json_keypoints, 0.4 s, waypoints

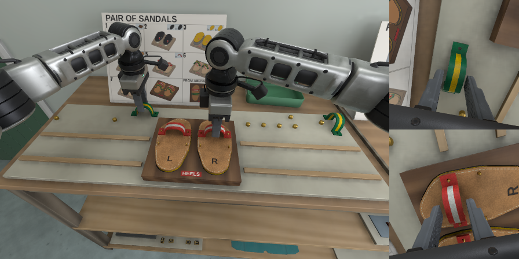R 468 -35 80, 2 0 -100, -100 2 -2, 36. L 585 202 56, 0 1 -100, -100 1 0, 32. Base. Head 3 46. Camera 120 4 426, 69 4 -72, 5 -100 0
{"right": {"points": [466.0, -34.9, 199.6, 496.0, -35.2, 80.1, 440.2, -34.3, 79.1]}, "left": {"points": [584.3, 201.0, 176.1, 558.7, 202.3, 56.1, 610.4, 201.5, 56.2]}, "base": [0.0, 0.0, 0.000], "head": [0.053, 0.802]}

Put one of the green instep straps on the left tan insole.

{"right": {"points": [465.9, -34.9, 206.6, 495.9, -35.2, 87.1, 440.1, -34.4, 86.2]}, "left": {"points": [584.3, 201.0, 184.8, 566.1, 202.3, 64.8, 602.9, 201.4, 64.8]}, "base": [-0.2, -0.1, 0.000], "head": [0.051, 0.801]}
